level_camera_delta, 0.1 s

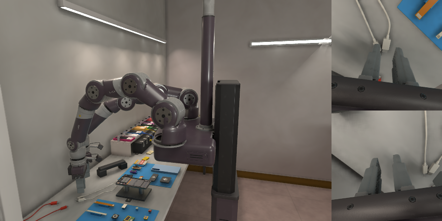R -424 537 1020, 0 100 1, 66 0 -75, 24. L -398 544 896, 0 100 0, 20 0 -98, 24. Base. Camera 1408, 0 20 98, 100 1 0

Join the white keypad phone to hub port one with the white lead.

R500500500 L518517503 B500500500
